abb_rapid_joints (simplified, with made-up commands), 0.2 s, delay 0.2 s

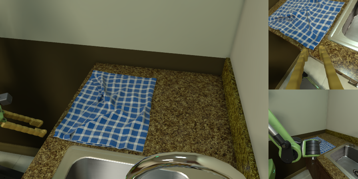R joints 21 14 152 43 79 -72, 560 -15 983, 41 56 -72, 74 -66 -8, 30. Torso joints 269. Camera 1025 -463 1555, -24 77 -59, 95 30 0
MoveAbsJ [21.0,14.0,152.2,43.1,78.6,-72.1], v10, fine, tool0;
g_MoveTo 29.9;
Set_torso [269.2];

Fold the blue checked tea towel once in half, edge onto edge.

MoveAbsJ [8.3,9.9,144.4,30.7,74.3,-71.0], v300, fine, tool0;
